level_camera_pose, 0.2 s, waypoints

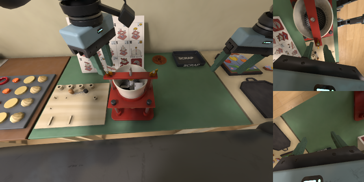R 326 227 248, 1 100 0, -99 1 11, 81. L -98 196 223, 1 100 -1, -40 0 -92, 35. Base. Head -4 56. Camera 451, 0 83 55, 100 0 0
R582557312501600500401501511081 L475549306501600499460500408035 B500500500 E500500

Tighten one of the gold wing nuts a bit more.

L475553306500600499452500412035 E500499
